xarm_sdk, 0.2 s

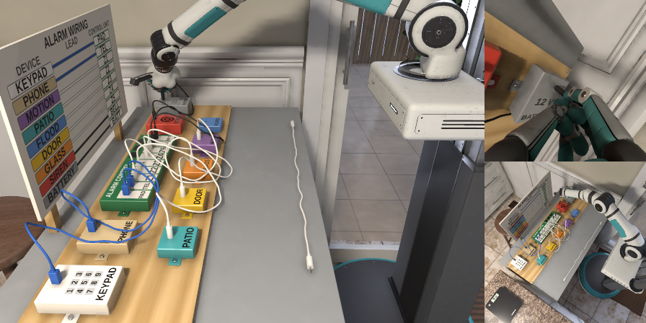R 789 -320 940, 25 -62 -74, -36 -77 53, 17, tips 0 32 88, 7 -1 144, -6 -9 126, -3 6 144, 18 4 103. Base. Camera 459 944 1377, 4 -87 -49, -100 -4 -1
arm.set_servo_cartesian([788.6, -319.9, 939.9, 144.5, -24.7, -8.4])
arm.set_gripper_position(90)
arm.move_thumb(0.0, 32.1, 88.1)
arm.move_index(7.0, -1.4, 144.1)
arm.move_middle(-5.7, -9.0, 126.4)
arm.move_ring(-2.6, 5.6, 143.6)
arm.move_little(18.1, 4.4, 103.0)
base.move(0.0, 0.0, 0.0)

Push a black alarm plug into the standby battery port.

arm.set_servo_cartesian([786.2, -317.6, 931.9, 144.8, -24.4, -8.6])
arm.set_gripper_position(115)
arm.move_thumb(0.0, 27.8, 100.1)
arm.move_index(-6.3, 3.1, 135.0)
arm.move_middle(-12.3, -17.1, 112.4)
arm.move_ring(5.1, -5.8, 133.7)
arm.move_little(19.8, 6.4, 93.3)
